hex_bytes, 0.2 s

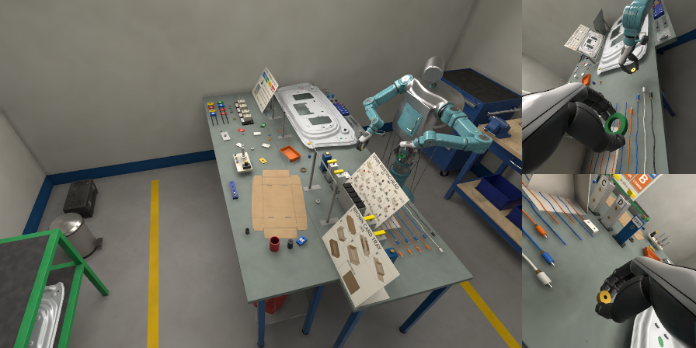R 779 1401 1765, 0 100 0, -91 0 -42, 19, tips 15 29 124, 24 63 126, 6 62 125. L 926 1222 1471, -1 100 1, 80 1 -60, 37, tips 14 -19 125, 24 -71 125, 6 -71 125. Base. Camera 1466, 0 69 73, 100 0 0

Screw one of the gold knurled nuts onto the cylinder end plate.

63D7476CC80F808707F5980C8237F87FC7ED7F58027F17FF800800800800800800C74800800800800800800800800800800800800
